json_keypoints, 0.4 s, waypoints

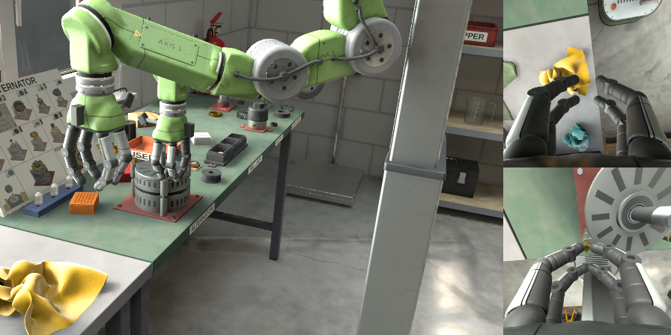R 421 63 117, 0 0 -100, -6 -100 0, 7, tips 19 -11 146, 18 12 146, -18 6 145, -18 -5 146. L 393 412 241, 0 0 -100, -99 17 0, 23, tips 18 20 147, 18 -20 147, -18 -19 147, -18 19 147. Base. Camera -106 1170 614, 27 -90 -36, -95 -31 8
{"right": {"points": [421.5, 63.4, 237.2, 422.1, 77.1, 117.2, 420.5, 49.7, 117.2], "thumb": [18.5, -11.4, 146.4], "index": [18.4, 12.1, 145.9], "middle": [-18.4, 5.5, 145.5], "ring": [-18.4, -5.0, 145.6]}, "left": {"points": [393.4, 411.6, 360.6, 371.6, 415.5, 240.6, 414.2, 408.2, 240.5], "thumb": [18.3, 19.6, 146.9], "index": [18.4, -19.5, 146.7], "middle": [-18.4, -19.3, 146.6], "ring": [-18.4, 19.3, 146.5]}, "base": [0.0, 0.0, 0.000]}

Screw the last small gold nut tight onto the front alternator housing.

{"right": {"points": [429.6, 76.3, 237.0, 437.4, 82.0, 117.0, 420.9, 70.7, 117.0], "thumb": [18.6, 1.9, 140.5], "index": [18.4, -6.8, 137.4], "middle": [-18.4, -12.1, 136.7], "ring": [-18.4, 12.6, 135.9]}, "left": {"points": [393.6, 411.0, 360.7, 371.8, 415.1, 240.8, 414.5, 407.7, 240.6], "thumb": [18.3, 19.6, 146.5], "index": [18.4, -19.4, 146.7], "middle": [-18.4, -18.5, 146.2], "ring": [-18.4, 19.4, 146.4]}, "base": [0.1, -0.3, 0.000]}
